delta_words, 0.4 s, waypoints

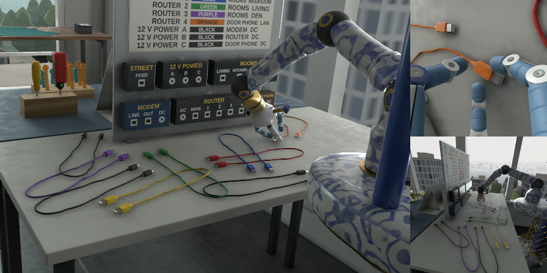R 280 485 1521, 57 71 42, -55 71 -44, 30, tips 0 -23 146, 20 11 147, -20 12 146. Base. Camera 1315, 2 32 95, 100 -7 0

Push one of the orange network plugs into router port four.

R right 1 up 38 near 11 ccw 17 tipleft 1 open 1t500500500i500500500m500500500
